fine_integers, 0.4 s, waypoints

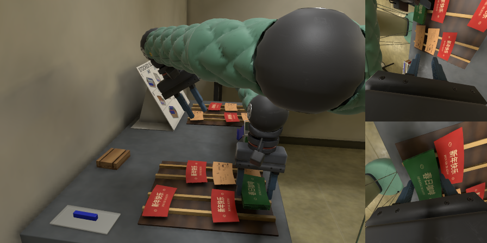R 570 238 811, 6 0 -100, 100 7 6, 63. L 738 111 969, -52 -3 -85, 85 5 -52, 30. Base. Camera 609 868 1221, 21 -91 -35, -98 -22 0
56980,23818,81094,21116,22717,655,6286,73778,11107,96874,-18557,-19771,5541,2988,0,0,0

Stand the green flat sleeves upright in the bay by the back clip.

61164,15283,84348,19650,21142,3761,4977,73138,2976,96048,-17543,-18970,6815,2988,28,73,2
